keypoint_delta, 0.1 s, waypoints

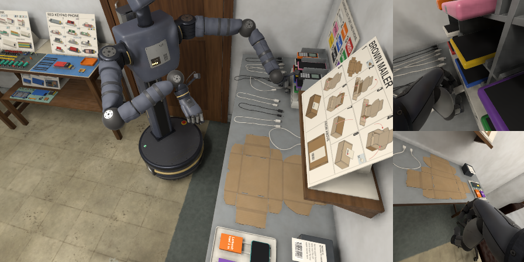R -57 835 746, 0 100 0, 60 0 -80, 12, tips 17 28 106, 17 66 108, 6 44 74, -10 40 66, -22 39 60. L 506 1015 1139, 44 89 -11, -22 -1 -97, 9, tips 13 -30 106, 17 -65 109, 7 -45 63, -10 -43 56, -22 -42 51. Base. Camera 1804, -5 77 63, 100 6 0

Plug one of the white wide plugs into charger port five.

R500500500498500504503500497t500499500i500500500m500500499r500500500l501500499 L501499501498500495500500504t502504500i500496498m500501505r500501503l500501503 B500500500
